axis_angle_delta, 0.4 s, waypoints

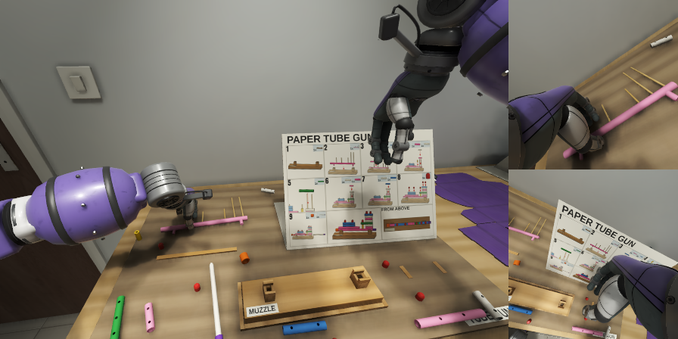R 540 -186 296, -50 0 -86, 86 0 -50, 27, tips 15 26 124, 24 68 125, 6 68 125, -10 41 66. L 590 247 38, 0 0 -100, -95 -32 0, 27, tips 15 -26 124, 24 -68 125, 6 -68 125, -10 -40 66. Base. Head 7 30. Camera 194 12 454, 86 11 -50, 13 -99 0

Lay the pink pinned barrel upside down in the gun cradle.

right position: 0.0 0.0 0.0; gripper: 2.7; thumb: 0.0 0.0 0.0; index: 0.0 0.0 0.0; middle: 0.0 0.0 0.0; ring: 0.0 0.0 -0.1
left position: -0.1 -0.1 -1.8; gripper: 2.7; thumb: 0.0 0.0 0.0; index: 0.0 0.0 0.0; middle: 0.0 0.1 0.0; ring: 0.0 0.0 0.1
base: 0.0 0.0 0.0
